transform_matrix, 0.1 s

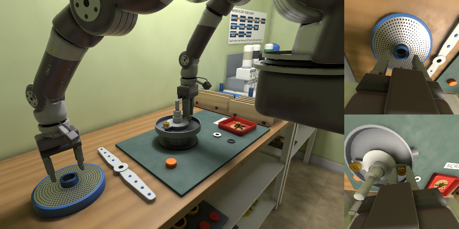R 509 -58 981, 1 2 -100, 28 -96 -2, 25. L 530 426 933, -1 0 -100, -1 -100 0, 64. Base. Camera -6 497 1266, 69 -62 -36, -68 -74 -3
right matrix: 0.960 0.278 0.006 0.509 0.278 -0.960 0.023 -0.058 0.013 -0.020 -1.000 0.981; gripper: 0.025
left matrix: 1.000 -0.009 -0.006 0.530 -0.009 -1.000 -0.001 0.426 -0.006 0.001 -1.000 0.933; gripper: 0.064
base: 0.000 0.000 0.000

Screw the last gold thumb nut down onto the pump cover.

right matrix: 0.996 -0.093 -0.002 0.509 -0.093 -0.995 0.030 -0.058 -0.005 -0.029 -1.000 0.981; gripper: 0.015
